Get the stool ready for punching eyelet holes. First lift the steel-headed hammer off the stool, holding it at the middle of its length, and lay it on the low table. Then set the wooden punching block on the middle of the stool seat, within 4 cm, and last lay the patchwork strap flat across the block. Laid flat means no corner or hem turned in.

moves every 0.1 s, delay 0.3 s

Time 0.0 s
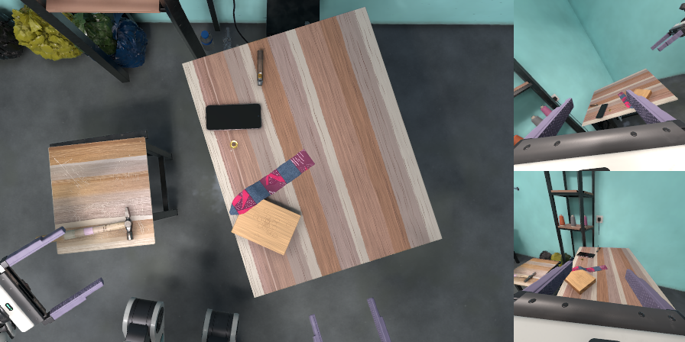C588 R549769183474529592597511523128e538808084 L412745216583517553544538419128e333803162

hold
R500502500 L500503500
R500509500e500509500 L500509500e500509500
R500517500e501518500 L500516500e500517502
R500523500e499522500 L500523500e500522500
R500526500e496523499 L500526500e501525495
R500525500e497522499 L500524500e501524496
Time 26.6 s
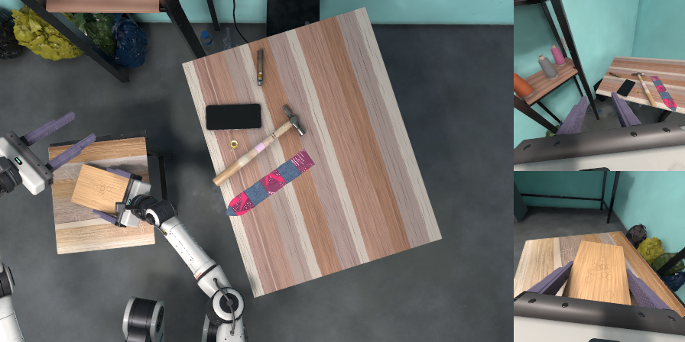C588 R385855251423559524531501595120e481802175 L405762286562552558568500427058e345779196

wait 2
R500495500
R499490498
R496487493500499500500
R494490488500498500500
R495498489500498501500
R498505493500498501500
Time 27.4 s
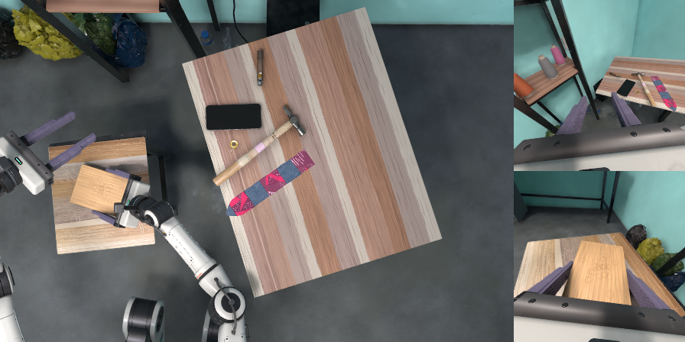C588 R384852249423560524530501595120e483800176 L405762286562552558568500427058e345779196

R499509496500499501500
R498508498500500500510
R499505500
hold
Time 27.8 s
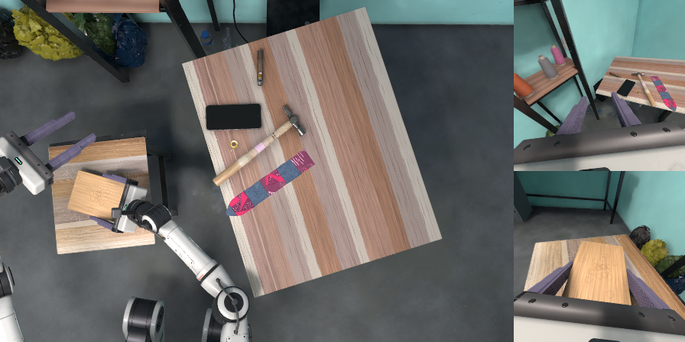C588 R383854246423559522528501596120e484802176 L405762286562552558568500427058e345779196

hold
R501500500500500500500
hold
hold
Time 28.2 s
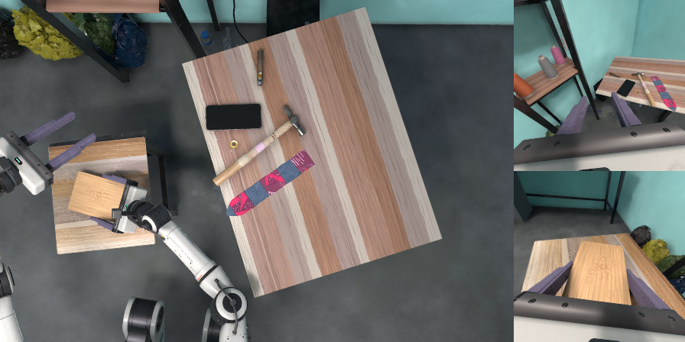C588 R382855246422559522528501596128e483803175 L405762286562552558568500427058e345779196

hold
R501493500
R502484500
R509473499500501500500
R516466496500503500500 L501500500
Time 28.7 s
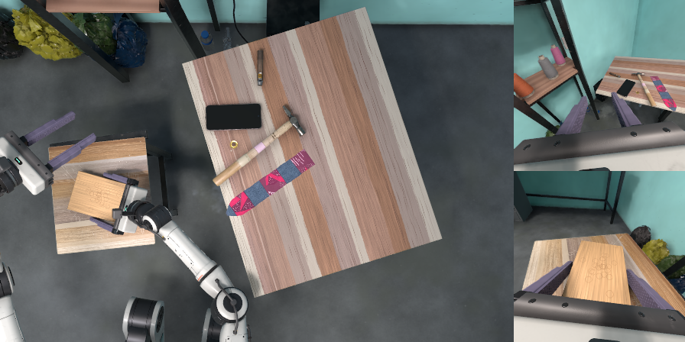C588 R383855246422559522528501596128e484802176 L405762286562552558568500427058e345779196

R529466493500505500500 L505504499
R540471488500506501500 L511509497500501500520
R546477485500507501500 L519515495
R547480484499507501500 L525521493500501500500
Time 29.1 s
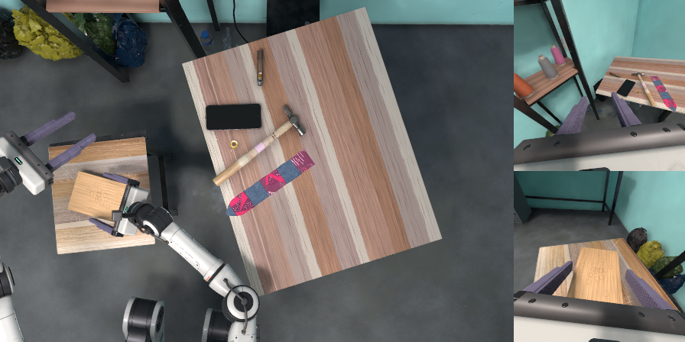C588 R388842245423559526532500595128e499795179 L406762286562552559568500427058e345779196

R548481484499507501500 L531526491501502500500
R549483484500507500500 L536530489501502501500
R548483484500507500500 L537531489500502501500
R548484484500507501500 L537530489500502500500
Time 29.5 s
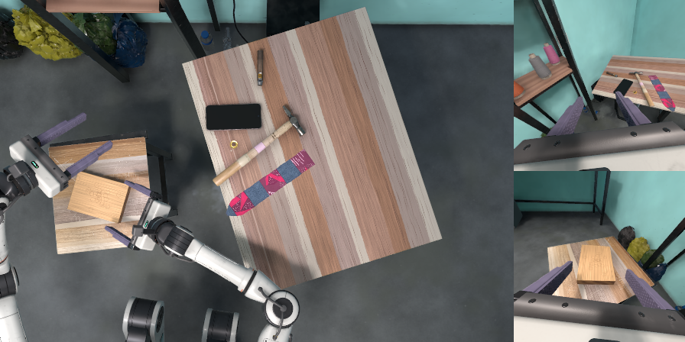C588 R411831237426558535544500590128e524789174 L417771283564552558567501426078e346786195

R549485484500507501500 L537529488500502500500
R550486484500507500500e540489468 L537528485500502500500e514520498
R550487484499507500500e538486465 L537525481499502500500
R550487484499507500500 L537523478499502501500
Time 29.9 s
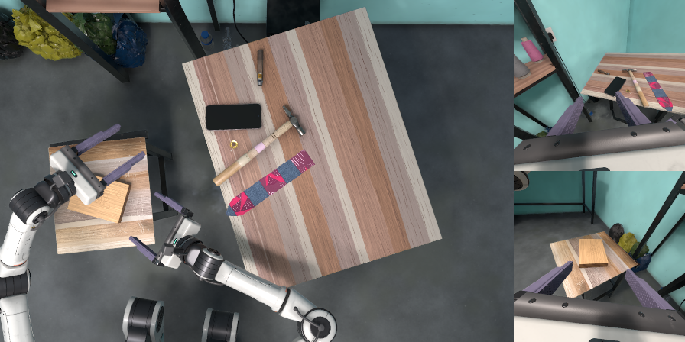C588 R432824229430557544554500584128e544786162 L433785278565552556565502424078e350795194

R551488483500508500500 L537521476499502501500
R551489484500508500500 L537520474499502500500
R551490484500507500500 L537520474499502501500
R551490484500507500500 L537519474499502501500
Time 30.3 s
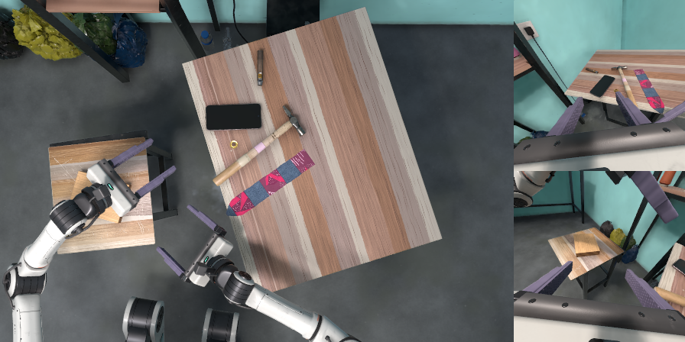C588 R452818222435557551562500579128e560781144 L448794269565553554563501422078e357802193

R551490484500508500500 L537519473499502501500
R551490484500508500500 L536519473499502500500
R552491483500508500500 L537520473499502500500
R552491483501508500500 L536520475499502501500
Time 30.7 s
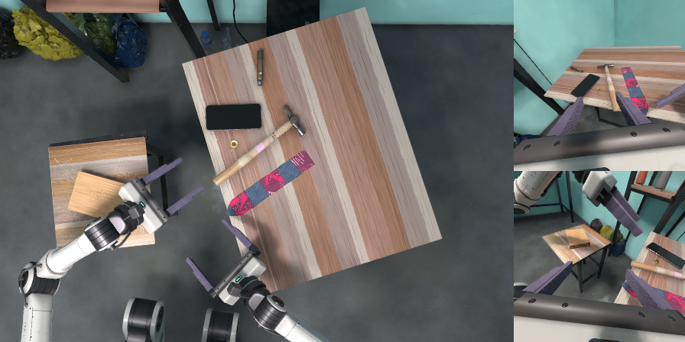C588 R477813214442556560572500569128e569776121 L466804256566555551560501420078e364807192

R551491483501507500500 L535519477499502501500
R550492484500507500500 L532519479499502501500
R547493485500507500500e492493456 L525516485
R540494487500506500500 L518512491499501500500
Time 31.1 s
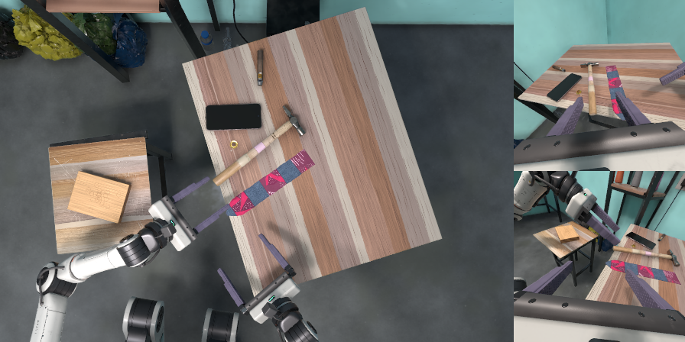C588 R497809206449555566579500561128e570770095 L480812246567556549558501419078e374812191

R529495491500505500500 L511509496
R518498494 L505505499
R509499497500501500500 L501502500
hold
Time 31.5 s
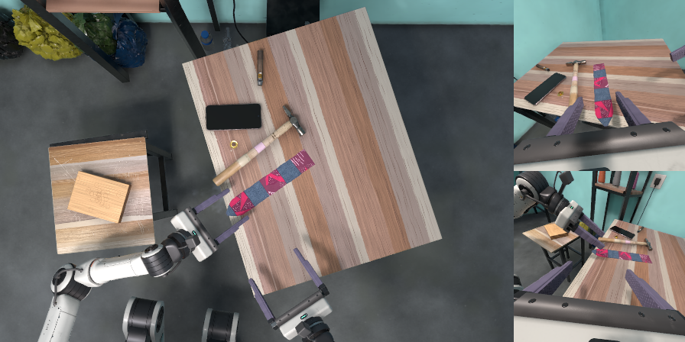C588 R516806200456555571585500553128e566768079 L490818240568557547557500418078e380814189

hold
hold
hold
L505503504
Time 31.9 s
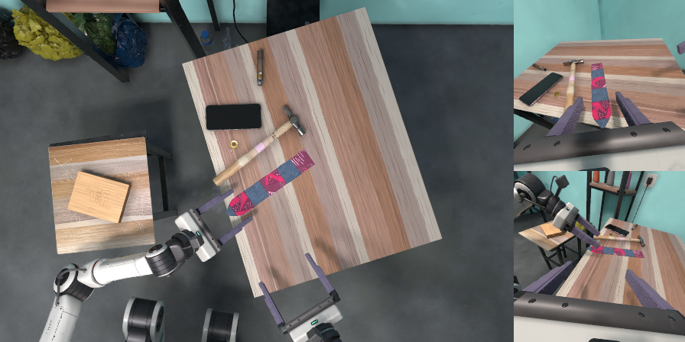C588 R519805198457555572586500552128e566767077 L491819239568557547557500418078e380814189

L510506508500501500500
L515512511
L518517513
L515519510
L508518506
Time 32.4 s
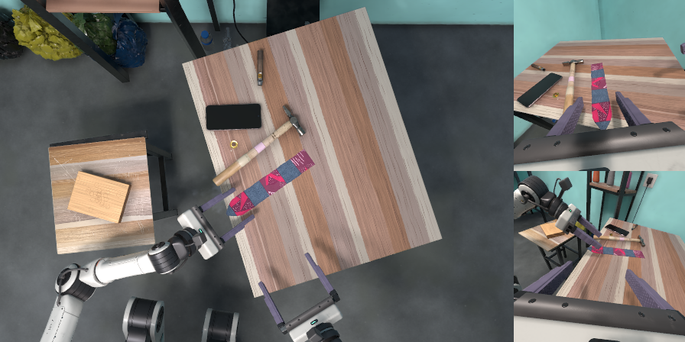C588 R519805198457555572586500552128e566767077 L494821242568557546556500417078e384813189

L503515502
L501511500
hold
hold
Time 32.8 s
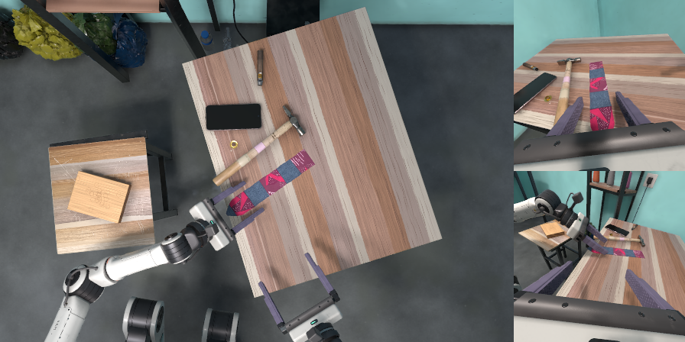C588 R519805198457555572586500552128e566767077 L499830245568557546556500417078e387815187

hold
L500502501500500500460
L500502501500500500460
L500502500499500501460
L499502500499500501460
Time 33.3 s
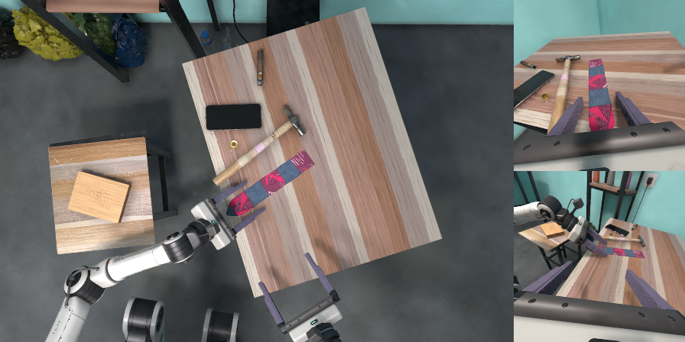C588 R519805198457555572586500552128e566767077 L499831246569556546556500417077e387815187

L500502500500500500490
L500502500500500500490
L500502500499500501490
L499502500499500501490
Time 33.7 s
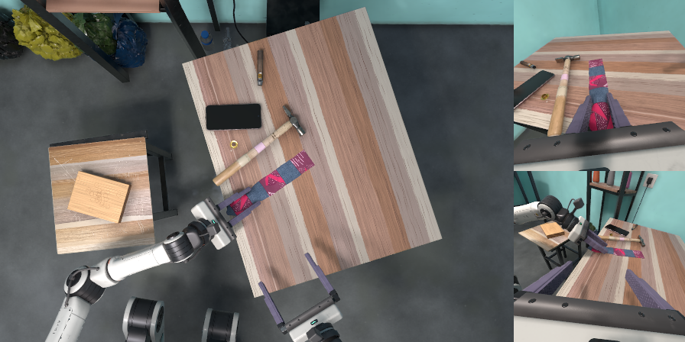C588 R519805198457555572586500552128e566767077 L499831246568556546556500417027e387815187

L499502500500500500490
L499502501500500500490
L500502501499500500491
L500502500499499501490
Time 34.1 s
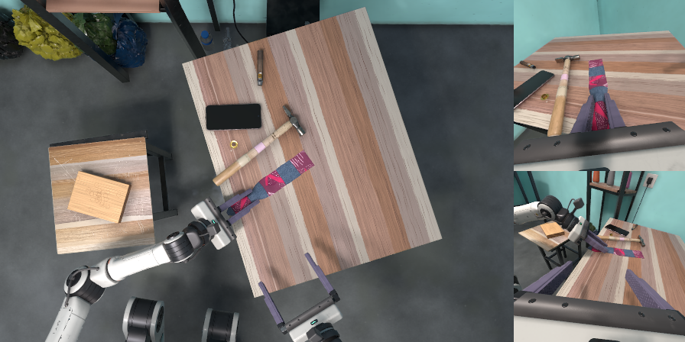C588 R519805198457555572586500552128e566767077 L499831245568557546556500417017e387815187

L500502500500499501490
L500502500500500500490
hold
hold
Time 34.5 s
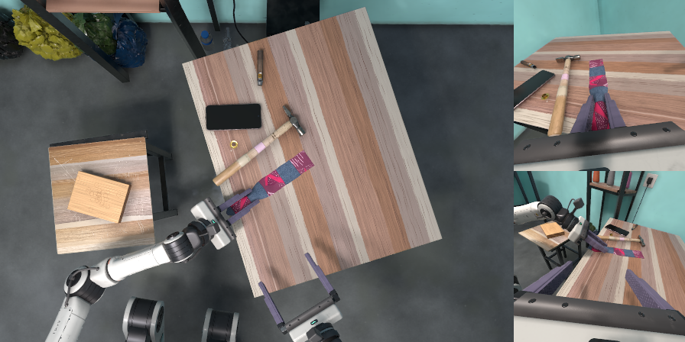C588 R519805198457555572586500552128e566767077 L499831246568557547556500417026e387815187

L500502500499500501495
L500502500499500501493
L500502500500500500495
L500502500500500500500
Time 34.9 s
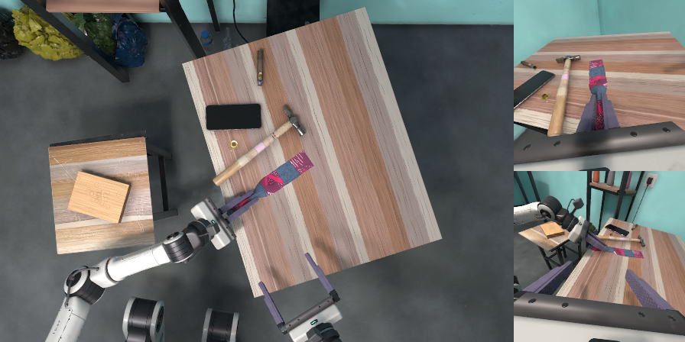C588 R519805198457555572586500552128e566767077 L499831246568557546556500417004e387815187

hold
hold
hold
hold
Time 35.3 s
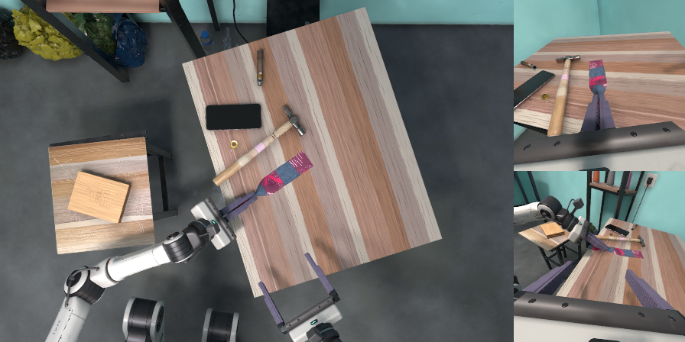C588 R519805198457555572586500552128e566767077 L499831246568556546556500417004e387815187

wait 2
L499497500
L499491500
L499481500
L499473499
L496466498500501500500
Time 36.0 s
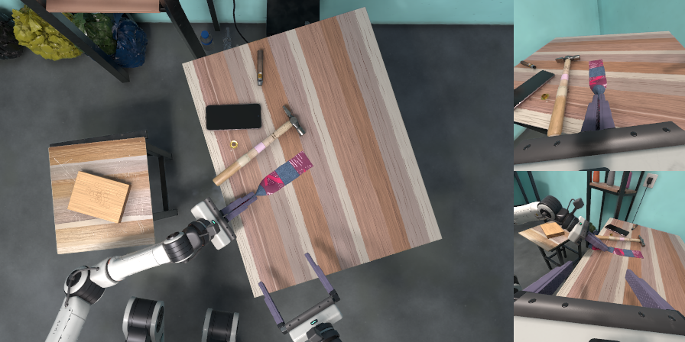C588 R519805198457555572586500552128e566768077 L499830246568557546556500417003e387814188

L492461497500502500500
L487459496499504500500e494484510
L483459494499505500500e491485509
L478464492500505501500
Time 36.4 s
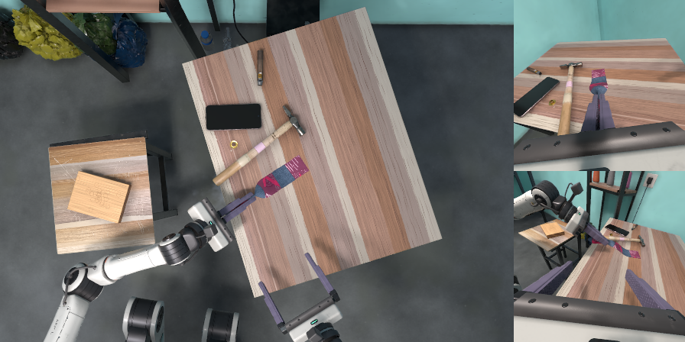C588 R519805198457555572586500552128e566767077 L498817245569557545555500417003e386808191

L476470491500506501500
L477478492499506500500
L480484494499505500500
L486491496500504500500
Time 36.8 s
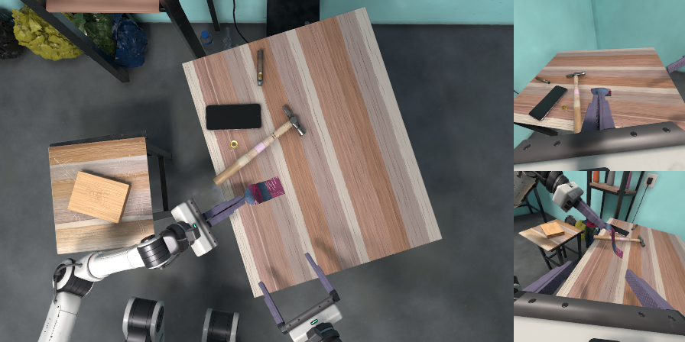C588 R519805198457555572586500552128e566767077 L488799242572558539548500412003e381802195

L491495497
L496498499500501500500
L499499500
hold
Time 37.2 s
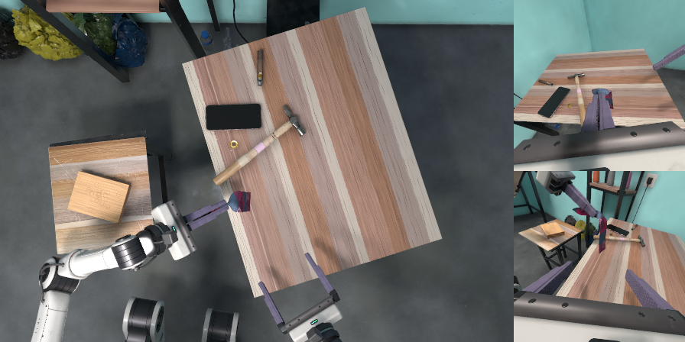C588 R519805198457555572586500552128e566767077 L481794240574558535543499410003e375801196

hold
hold
hold
L493498498500502500500
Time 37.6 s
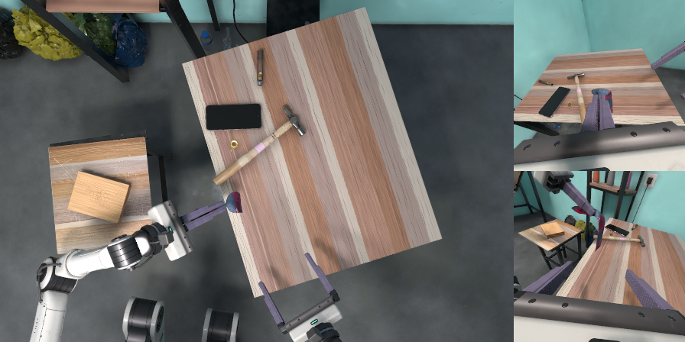C588 R519805198457555572586500552128e566767077 L481794240574558535543499410003e375801196

L485495495500504500500
L473495492499506500500
L463498489499508501500
L455505489499510501500
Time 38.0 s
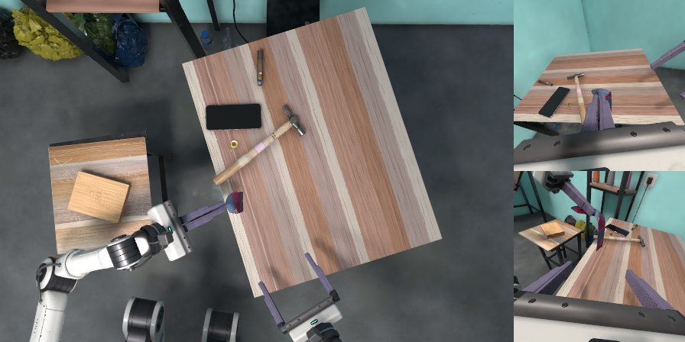C588 R519805198457555572586500552128e566767077 L477793239575558533540500409003e372801196

L452512491500512501500e462513486
L452520496500513501500
L454526501499513501500
L456530506499513501500
